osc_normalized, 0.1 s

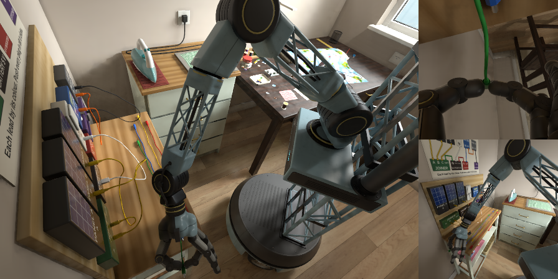R 383 594 792, -44 55 -71, -84 -54 10, 4, tips 0 -17 157, 30 95 176, 0 10 160, -30 95 176. Base. Camera 335 702 1519, 18 -64 -75, -92 -37 10

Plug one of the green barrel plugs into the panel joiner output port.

[0.017, -0.043, 0.023, -0.021, 0.011, -0.065, 1.00, 0.000, 0.000, 0.000, 0.000, 0.000, 0.000, 0.000, 0.000, 0.000, 0.000, 0.000, 0.000, 0.000, 0.000, 0.000]
